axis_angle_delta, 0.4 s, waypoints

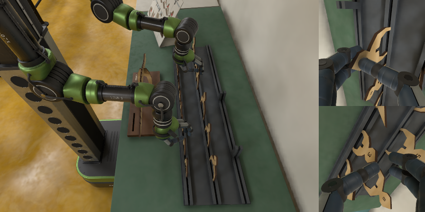R 486 -298 119, 46 9 -88, 67 61 42, 13, tips 0 3 140, 12 32 147, -12 33 147. L 573 37 136, 51 5 -86, -86 7 -51, 0, tips 0 -10 135, 12 -22 150, -12 -22 150. Base. Camera 451 -653 810, -6 59 -80, 100 0 -7

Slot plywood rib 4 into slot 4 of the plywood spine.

right position: -0.1 0.0 0.1; gripper: 1.3; thumb: 0.0 0.0 0.0; index: 0.0 0.0 0.0; middle: 0.0 0.0 0.1
left position: -9.2 3.2 6.9; rotation: -0.02 -0.12 -0.99 27.7; thumb: 0.0 -0.9 -0.6; index: 0.0 1.2 -0.3; middle: 0.0 1.3 -0.4
base: 0.0 0.0 0.0
